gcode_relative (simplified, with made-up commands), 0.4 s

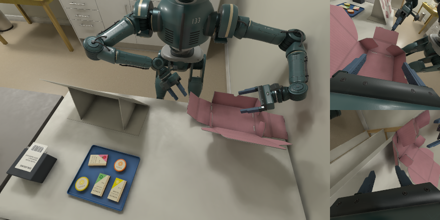R 352 32 67, 40 66 -63, 6 67 74, 56. L 391 331 128, -1 -85 -52, -100 1 0, 100. Base. Camera 891 44 738, -54 -10 -83, -16 99 -1

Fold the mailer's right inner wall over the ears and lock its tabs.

T1 G91 G1 X7.9 Y18.0 Z12.0 A0.0 B0.6 C1.2 S40.2
T2 G91 G1 X0.1 Y0.3 Z0.2 A0.2 B0.1 C0.1 S100.5
